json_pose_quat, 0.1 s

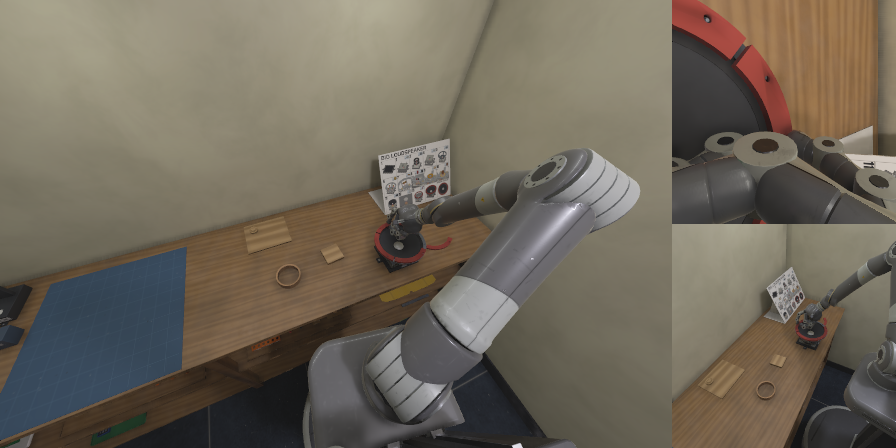R 605 -224 120, 56 30 -77, 81 0 59, 3, tips 0 -16 163, 30 -52 60, 0 10 177, -30 -54 58. Base. Camera 16 141 864, 64 -13 -75, -20 -98 0
{"arm": {"position": [0.605, -0.224, 0.120], "rotation": [0.114, 0.629, 0.699, 0.321], "gripper": 0.003, "thumb": [0.000, -0.016, 0.163], "index": [0.030, -0.052, 0.060], "middle": [0.000, 0.010, 0.177], "ring": [-0.030, -0.054, 0.058]}, "base": [0.000, 0.000, 0.000]}

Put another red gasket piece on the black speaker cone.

{"arm": {"gripper": 0.000, "thumb": [0.000, -0.014, 0.163], "index": [0.030, -0.052, 0.058], "middle": [0.000, 0.002, 0.173], "ring": [-0.030, -0.053, 0.055]}}
